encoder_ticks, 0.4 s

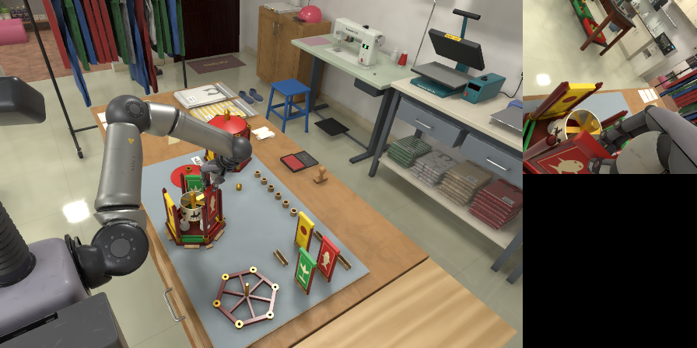R joints 132 16 -75 106 -99 84 40, 308 -464 232, 0 1 -100, 91 42 1, 8, tips 13 27 105, 20 46 106, 5 48 105, -8 36 47. Torso joints 832. Base. Camera -423 -147 931, 64 -44 -63, -53 -84 5
3544,2232,1200,3259,918,3008,2504,8,13,27,105,20,46,106,5,48,105,-8,36,47,832,0,0,2048

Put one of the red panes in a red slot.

3514,2263,1242,3263,951,2975,2464,0,16,39,101,18,37,103,5,45,104,-8,36,47,832,0,0,2048
